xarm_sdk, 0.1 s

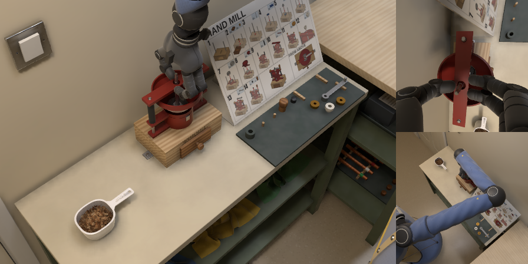R 767 -194 211, 21 -6 -98, -94 25 -22, 23, tips 0 -24 159, 15 21 160, -15 21 160. Base. Camera 243 515 1095, 34 -53 -78, -84 -55 0
arm.set_servo_cartesian([767.1, -193.7, 211.1, -167.4, -0.1, -105.1])
arm.set_gripper_position(127)
arm.move_thumb(0.0, -23.9, 158.5)
arm.move_index(15.2, 21.3, 160.2)
arm.move_middle(-15.2, 21.4, 160.1)
base.move(0.0, 0.0, 0.0)

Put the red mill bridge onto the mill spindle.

arm.set_servo_cartesian([767.1, -193.4, 209.9, -166.9, -0.1, -105.1])
arm.set_gripper_position(43)
arm.move_thumb(0.0, -11.7, 150.6)
arm.move_index(15.2, 11.0, 155.5)
arm.move_middle(-15.2, 11.5, 156.2)
